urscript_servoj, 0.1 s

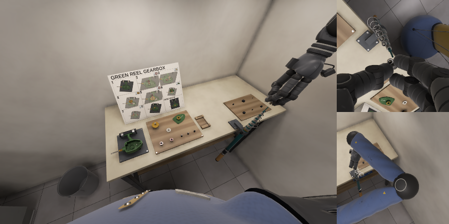R joints -1 126 5 127 -65 45 -19, 476 -459 266, -14 23 -96, -91 36 21, 0, tips 0 -11 176, 15 10 178, -15 5 176. Torso joints 599. Base. Camera 131 -8 592, 66 -1 -75, -2 -100 0
servoj([-0.0136, 2.1945, 0.0925, 2.2174, -1.1259, 0.7814, -0.3400])
rq_move(255)
set_thumb([0.000, -0.011, 0.176])
set_index([0.015, 0.010, 0.178])
set_middle([-0.015, 0.005, 0.176])
set_torso([0.599])
set_base([0.000, 0.000, 0.0000])

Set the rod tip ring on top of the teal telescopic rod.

servoj([-0.0282, 2.2075, 0.0933, 2.2170, -1.1224, 0.7963, -0.4150])
set_thumb([0.000, -0.005, 0.174])
set_index([0.015, 0.002, 0.175])
set_base([0.000, 0.000, 0.0001])
